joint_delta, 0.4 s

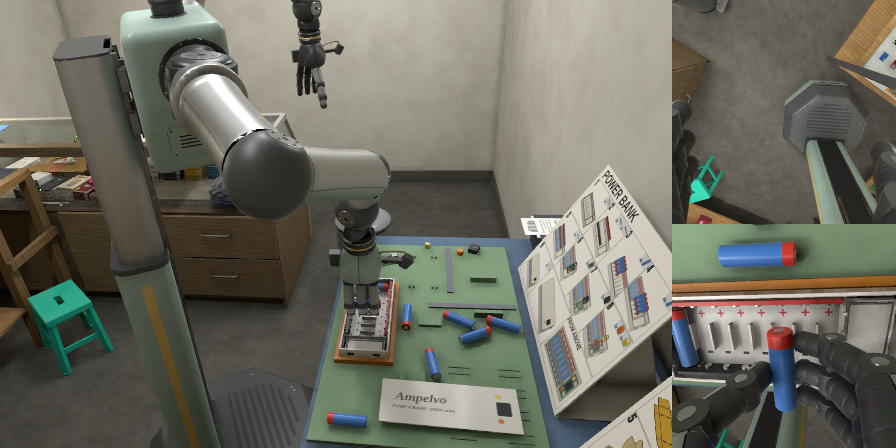R joints 85 91 -116 136 -59 -18 -115, 289 -346 75, 7 13 -99, -44 -88 -15, 14, tips 0 -17 145, 23 15 146, 0 15 146, -23 15 146. L joints -27 133 30 129 -61 25 -113, 414 298 302, 0 0 -100, 0 -100 0, 126, tips 0 76 145, 23 -74 147, 0 -74 147, -23 -74 147. Torso joints 791. Base. Camera 0 -1123 735, 26 83 -50, 94 -34 -7

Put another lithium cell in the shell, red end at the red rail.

R493371476472587483589486t500510496i500494498m500494498r500494498 L502499500501499501500500 B500500500
